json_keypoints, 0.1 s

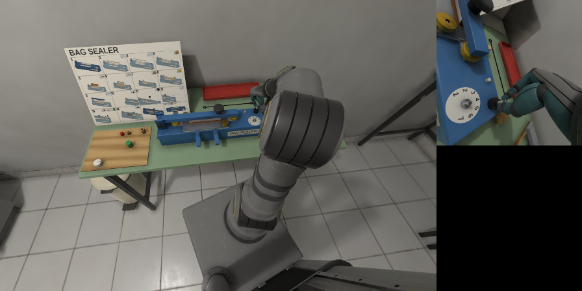R 401 -227 885, 4 -21 -98, 98 21 0, 1, tips 12 27 105, 14 44 106, 5 36 59. Base. Head -25 57. Camera 3 129 1374, 49 -23 -84, -42 -91 0
{"arm": {"points": [396.2, -202.2, 1002.2, 391.1, -229.4, 885.0, 411.4, -225.0, 884.9], "thumb": [12.4, 26.6, 104.9], "index": [14.0, 43.8, 105.5], "middle": [4.9, 36.3, 59.3]}, "base": [0.0, 0.0, 0.000], "head": [-0.436, 0.996]}

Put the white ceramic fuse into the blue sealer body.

{"arm": {"points": [396.2, -202.2, 1002.2, 389.6, -229.8, 885.0, 413.0, -224.7, 884.9], "thumb": [12.4, 23.6, 104.9], "index": [13.0, 45.8, 106.5], "middle": [4.9, 36.4, 60.0]}, "base": [0.1, 0.0, 0.000]}
